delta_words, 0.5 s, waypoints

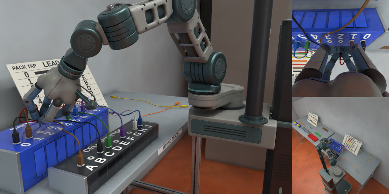R -279 209 671, -56 79 24, -79 -43 -43, 7, tips 0 -8 157, 8 0 157, 0 18 155, -16 0 155. Base. Camera 360, 0 23 97, 100 1 0

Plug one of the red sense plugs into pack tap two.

R right 2 down 13 near 1 tipnear 1 tipright 1 close 7t500521487i470500476m500472483r527500483 B500500500
